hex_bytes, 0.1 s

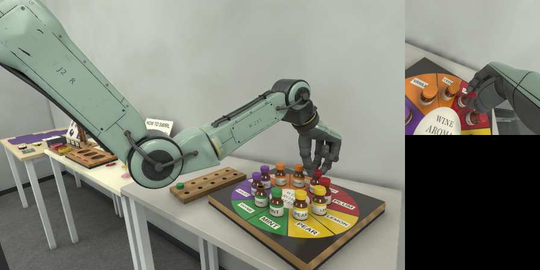R 306 281 604, 1 100 0, 89 -1 45, 15, tips 19 37 149, 31 68 149, 9 75 150, -13 52 68. Base. Camera 384, -2 24 97, 100 8 0

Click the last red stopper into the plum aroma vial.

800800800800800800FED800800800800800800800800800800800800800800800
